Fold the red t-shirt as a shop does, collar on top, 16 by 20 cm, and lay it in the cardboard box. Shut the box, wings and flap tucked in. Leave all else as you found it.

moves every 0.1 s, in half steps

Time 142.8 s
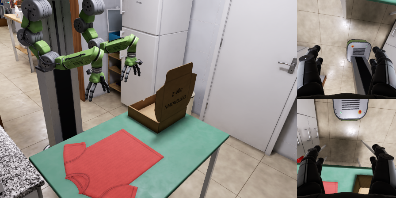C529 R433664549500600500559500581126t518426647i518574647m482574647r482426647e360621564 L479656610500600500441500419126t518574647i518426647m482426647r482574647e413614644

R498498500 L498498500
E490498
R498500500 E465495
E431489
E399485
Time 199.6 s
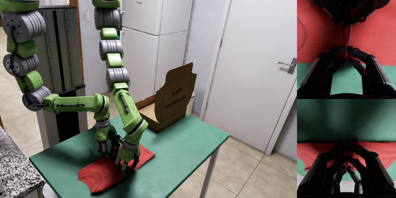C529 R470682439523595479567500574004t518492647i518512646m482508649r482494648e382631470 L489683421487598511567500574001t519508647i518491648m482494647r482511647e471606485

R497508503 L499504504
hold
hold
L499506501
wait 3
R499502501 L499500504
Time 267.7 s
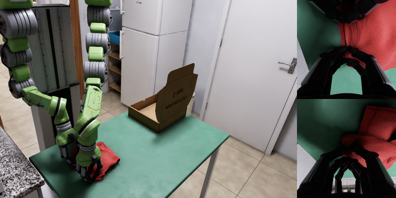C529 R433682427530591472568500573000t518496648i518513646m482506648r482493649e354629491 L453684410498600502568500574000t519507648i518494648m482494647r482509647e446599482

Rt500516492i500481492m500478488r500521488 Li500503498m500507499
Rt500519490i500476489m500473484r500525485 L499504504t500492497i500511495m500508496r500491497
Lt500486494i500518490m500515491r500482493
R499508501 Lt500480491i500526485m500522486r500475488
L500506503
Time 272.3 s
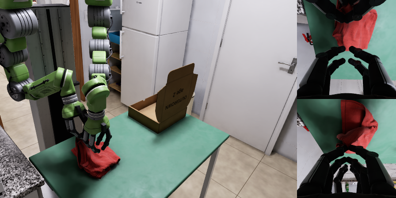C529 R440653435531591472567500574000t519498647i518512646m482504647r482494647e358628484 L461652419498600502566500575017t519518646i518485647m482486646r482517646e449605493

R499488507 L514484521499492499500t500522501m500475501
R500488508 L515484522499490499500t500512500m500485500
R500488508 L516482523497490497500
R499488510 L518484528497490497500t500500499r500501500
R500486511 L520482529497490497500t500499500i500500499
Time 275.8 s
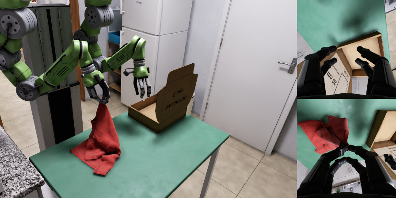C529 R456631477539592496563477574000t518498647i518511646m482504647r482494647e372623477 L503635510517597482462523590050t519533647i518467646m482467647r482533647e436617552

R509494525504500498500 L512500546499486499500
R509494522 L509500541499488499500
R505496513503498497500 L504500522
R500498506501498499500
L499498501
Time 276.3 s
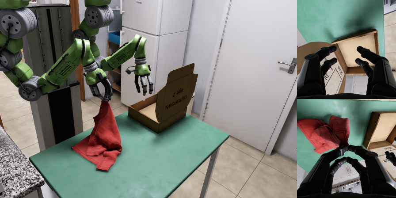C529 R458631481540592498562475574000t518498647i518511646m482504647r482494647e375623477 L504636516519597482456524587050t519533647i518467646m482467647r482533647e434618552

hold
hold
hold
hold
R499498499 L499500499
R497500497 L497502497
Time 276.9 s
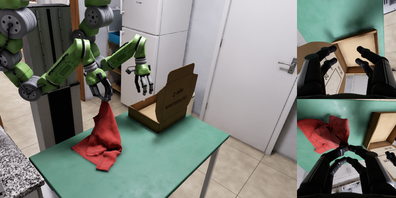C529 R458631481540592498562475574000t518498647i518511646m482504647r482494647e375623477 L504636516519597483456524587050t519533647i518467646m482467647r482533647e434618552

hold
hold
hold
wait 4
R503504500
R507510498500502500500
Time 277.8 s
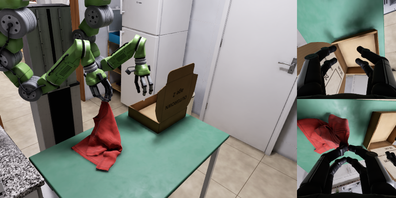C529 R458631480540592498562475574000t518498647i518511646m482504647r482494647e375623477 L504636516519597483456524587050t519533647i518467646m482467647r482533647e434618552

R510512498499502501500
R510514498
R510516498
R511516497
R511518497499500501500
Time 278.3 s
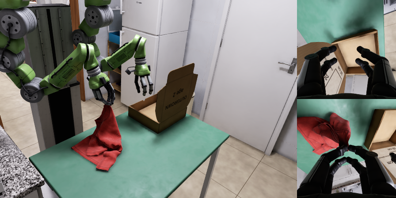C529 R462636479539592497563476574000t518498647i518511646m482504647r482494647e376625478 L504636516519597483456524587050t519533647i518467646m482467647r482533647e434618552

R513520495
R514520497499500501500
R515520495
R515522495499502501500
R517522494
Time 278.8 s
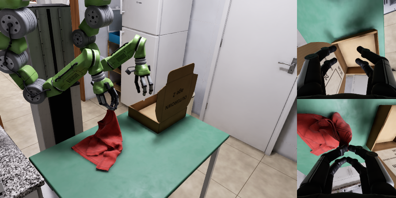C529 R466641478537593496564478574000t518498647i518511646m482504647r482494647e379626478 L504636516519597483456524587050t519533647i518467646m482467647r482533647e434618552

R517522494497500500500
R517522494497500500500
R518522492497500503500
R521522492
R521524492499500501500
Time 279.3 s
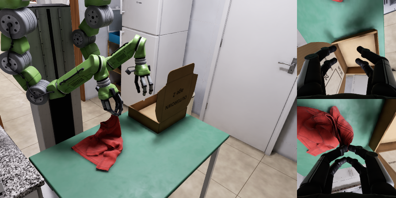C529 R472648476535593494564481574000t518498647i518511646m482504647r482494647e382627478 L504636516519597483456524587050t519533647i518467646m482467647r482533647e434618552

R518524492497502500500
R519522491496500502500
R521524492497500503500
R522522491499500501500
R521522489497500500500
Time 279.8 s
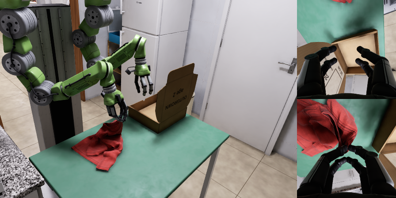C529 R478655473533594491565484574000t518498647i518511646m482504647r482494647e387628478 L504636516519597483456524587050t519533647i518467646m482467647r482533647e434618552

R521522489496502502500
R522522491
R521524489499500501500
R521522489499500501500
R521522489
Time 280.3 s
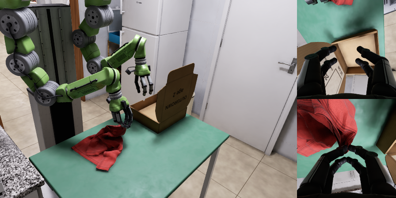C529 R484661470531594489566487574000t518498647i518511646m482504647r482494647e391628477 L504636516519597483456524587050t519533647i518467646m482467647r482533647e434618552

R521520489497500500500
R519522488
R518522489 L497498500
R519520491499500501500
R519518491
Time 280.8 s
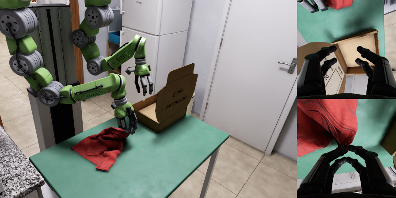C529 R490667467530595488566489574000t518498647i518511646m482504647r482494647e396627477 L504636516519597483456524587050t519533647i518467646m482467647r482533647e434618552

R518516489
R517518488
R518518489497500500500
R517516491
R515516489
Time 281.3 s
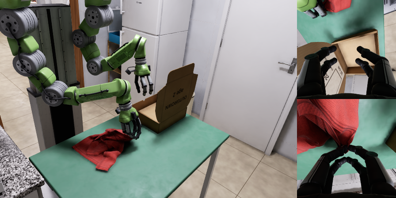C529 R495672464529595487566490574000t518498647i518511646m482504647r482494647e401627476 L504636516519597483456524587050t519533647i518467646m482467647r482533647e434618552

R515514489
R514514491499502501500
R514512491
R512510492
R511510494
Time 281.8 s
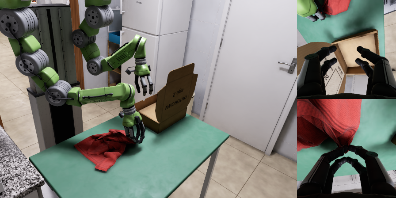C529 R499676462528595486567491574000t518498647i518511646m482504647r482494647e405625475 L504636516519597483456524587050t519533647i518467646m482467647r482533647e434618552

R510510493
R508508494
R504504496
R499502499
hold
hold
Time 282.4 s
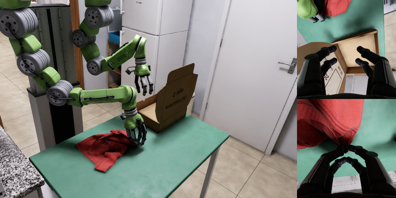C529 R501678461529595486567491574000t518498647i518511646m482504647r482494647e407625475 L504636516519597483456524587050t519533647i518467646m482467647r482533647e434618552

hold
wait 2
R497496500499500501500t500512492i500482492m500480488r500519489
R497492500t500495498i500498498m500499496r500501496
R499490501499498499500t500477499i500515500m500520499r500481499
R499490501t500473500i500521501m500526500r500475500
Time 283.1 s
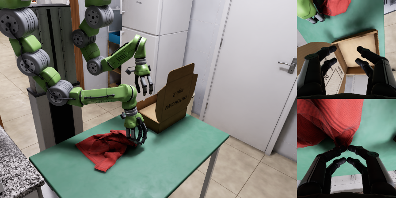C529 R501677461529595485566492574014t518485646i518515645m482512646r482487646e407625475 L504636516519597483456524587050t519533647i518467646m482467647r482533647e434618552

R497490500t500476500i500521502
R497492500t500489500i500511501
R497494500t500497500
hold
Rt500501500
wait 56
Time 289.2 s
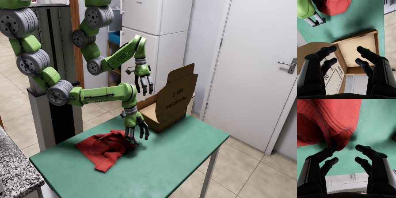C529 R501675461529595485566492575045t518469647i518531647m482531647r482469647e407625475 L504636516519597483456524587050t519533647i518467646m482467647r482533647e434618552

R496490499499496501500 L498498496500498500500t500498500i500502500m500503500r500497500
R493482496497494503500 L498500490t500493499i500510499m500511498r500489498
R490474493499492504500 L498500487500496500500t500497499i500504499m500504499r500496499
R487472493500490503500 L498500487499496501500t499500500i500499500m500499500r500501500
R487470493497490503500 L498500485499496501500t500502501i500496501
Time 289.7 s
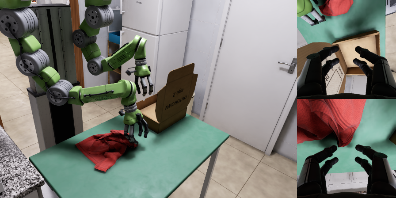C529 R500671460528595486562494578045t518469647i518531647m482531647r482469647e407624475 L505636514518597483454524585042t518529646i518472646m482472646r482528646e435618552

R484470494496488504500 L497502483500496500500
R483466492499488504500 L498502482500496500500
R480466492499488504500 L498504482499496501500
R479466494497486506500 L495504482499494501500
R477470492497486506500 L494506480499494501500
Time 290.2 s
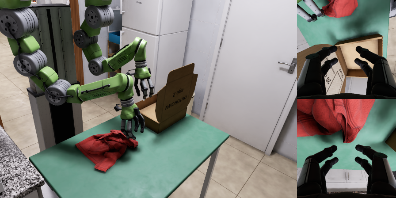C529 R495662458525596487552498585045t518469647i518531647m482531647r482469647e406623474 L505637509518597483450524583046t519531647i518469647m482469647r482531647e437618552

R476470491497486506500 L492506479500494500500
R470474491496484507500 L491506478500494500500
R470478491496484507500 L489508479499494501500
R470482491497484506500 L486508479499494501500
R467488491497480506500 L484508482499494501500
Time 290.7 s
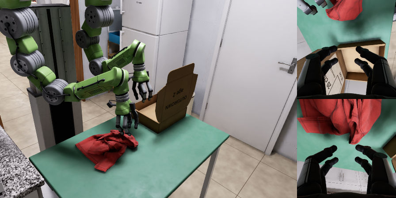C529 R488656456522597488539503592045t518469647i518531647m482531647r482469647e403623473 L503640503518597484445523580046t519531647i518469647m482469647r482531647e437618551

R466494490496476507500 L482510481499494501500
R463498490496470507500 L481510482500494503500
R461500492498466509500 L479512481502494504500
R456500492498464509500 L479514478502494504500
R456498492498464509500 L479514478502494504500
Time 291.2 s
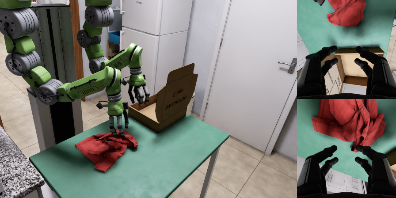C529 R480655454519598490515507599045t518469647i518531647m482531647r482469647e397623473 L498643499516598485440522577046t519531647i518469647m482469647r482531647e437619552

R452500493498464509500 L478514480502494504500
R450500495498464509500 L476516478502494504500
R449500496498466509500 L475518477502494504500
R449500496499466507500 L476518478502494504500
R446502496499466507500 L476520478502494504500
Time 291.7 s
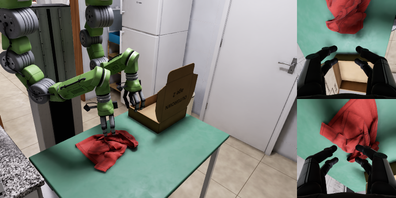C529 R466655452515599495479508597045t518469647i518531647m482531647r482469647e388623473 L492648492513599489435517574046t519531647i518469647m482469647r482531647e438618552

R446502496498466509500 L476520478502494504500
R445502498498468509500 L476520478503494503500
R446502499498470509500 L476518478503496503500
R446504499499470507500 L475520480502496504500
R449504499497470506500 L477520481502496504500
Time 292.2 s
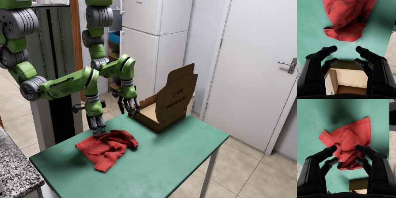C529 R451656451509600497451508587045t518469647i518531647m482531647r482469647e377621476 L486654486510599492431513571046t519531647i518469647m482469647r482531647e439619550

R450504501497474506500 L478518482500496503500
R452502499497476506500 L478518482500494503500
R455504499499476507500 L480516484500496503500
R457504499499478507500 L481516485500496503500
R460504502499480504500 L482514487500496503500
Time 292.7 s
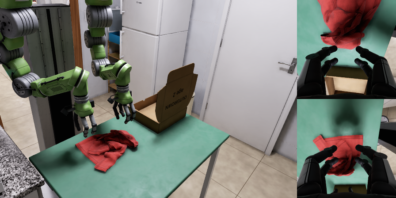C529 R439657451505600497432506573045t518469647i518531647m482531647r482469647e368619479 L481659481508599493427510568046t519531647i518469647m482469647r482531647e440619549

R466502501499484504500 L485512489
R480502501499490501500 L491506495501498501500
L496502499
R499500501
L499500501
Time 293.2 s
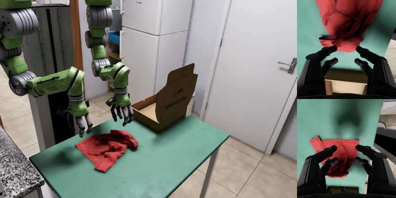C529 R434658451504600496426506567045t518469647i518531647m482531647r482469647e364619481 L479660480507600494426509567046t519531647i518469647m482469647r482531647e440619548

R497502503t500503500i500497500m500497500r500503500 L499500501
R497510506501500501500t500505500i500495500m500495500r500505500 L503508503
R498520511t500505500r500505500 L509518502501502501500
R496530516501500501500t500505499i500493499m500493499r500507499 L511528502502502504500
R495538517500502503500t500501500i500498500m500499500r500502500 L514534502503500506500
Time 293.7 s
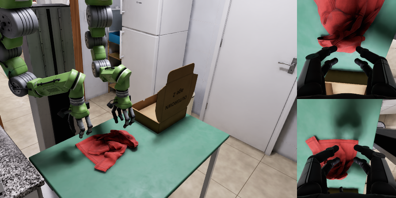C529 R434662453503600497426504567035t518474647i518526646m482526647r482474647e363620481 L480664480505600495427507568046t519531647i518469647m482469647r482531647e440620548

R496542516503502503500 L514536502504500504500
R496544513503500503500m500501500 L511538502504500504500
R496546510i500501500 L507540501503500503500
R496546510501500501500 L503542503503502503500
R496544507 L501538501
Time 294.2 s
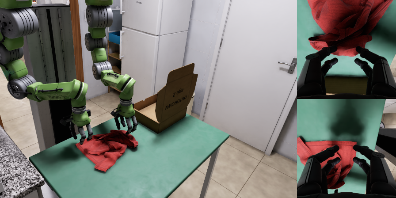C529 R433674456500600499426501568034t518475647i518525646m482525646r482475647e361624481 L483675480501600499427501568046t519531647i518469647m482469647r482531647e442623546

R499542504501500501500 L500536500501500501500
R497536503 L499532501
R499528501 L499526501
R499516501
R499504501500500500500 L499504501
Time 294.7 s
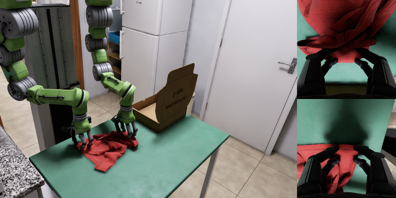C529 R433683456499600500426500568035t518474647i518525646m482525646r482475647e361626481 L483682480500600500427500568045t519531647i518469647m482469647r482531647e442624545

hold
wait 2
R500500500
R500502500 L499502501
R499506501 L499504501
R499506501
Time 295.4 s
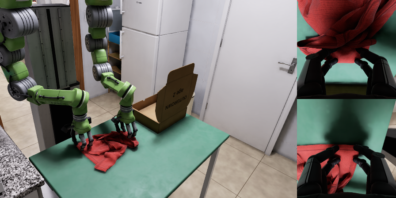C529 R433683456499600500426500568035t518474647i518525646m482525646r482475647e361626481 L483683480500600500427501568045t519531647i518469647m482469647r482531647e442624545

R499506501
R499506501
R499508501 L499504501
Rr500499500
R497506500
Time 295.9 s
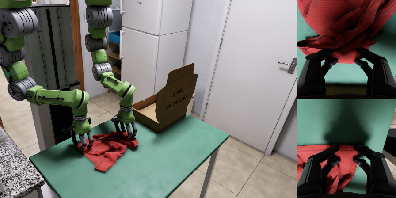C529 R433684456500600500427500568034t518475647i518525646m482525646r482475646e361626481 L483683480501600499427501568045t519531647i518469646m482469647r482531647e442624545

Ri500501501m500501501 L500502503501500501500
R499504501 L500504503
hold
R497506500t501500500r500498501
hold
Rm500502500
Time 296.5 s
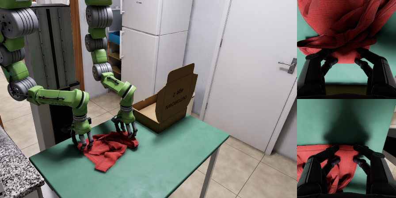C529 R433684456500600500427500568034t519475647i518525646m482525647r482475646e361626481 L483683480500600499427501568045t519531647i518469646m482469647r482531647e442624545

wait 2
Ri500502501
Rt499500500 L500496500500500500500
Rm500501501r500498501 L500490503
L500488506503500500500
L503486506
